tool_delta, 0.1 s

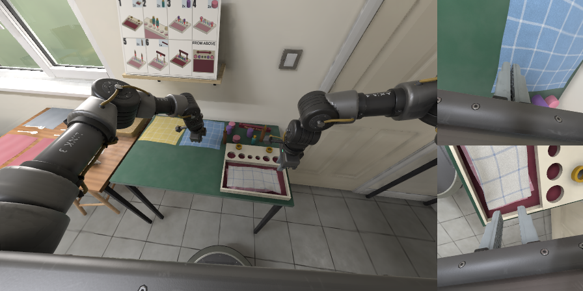R 256 509 340, 2 99 10, 15 -10 98, 24. L -103 591 569, 5 95 32, 15 -33 93, 2. Base. Head 3 49. Camera 1446, 0 75 66, 100 0 0

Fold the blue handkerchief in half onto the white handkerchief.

R500500500 L508508521498500500503 B500500500
